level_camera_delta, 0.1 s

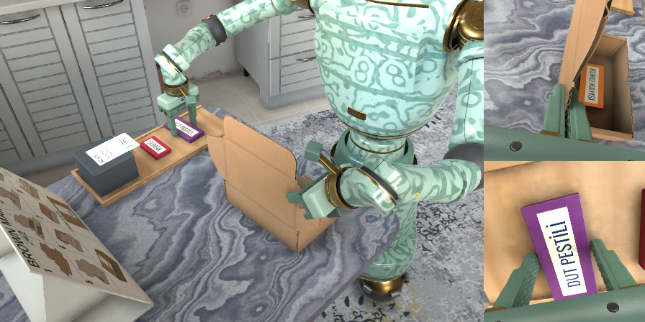R -205 726 1015, 1 100 1, -70 1 -72, 62. L 73 588 582, -53 65 55, 72 1 69, 2. Base. Camera 752, -3 65 76, 100 5 0

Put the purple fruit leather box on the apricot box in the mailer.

R500500501500500500497 L500500500500500500498 B500500500
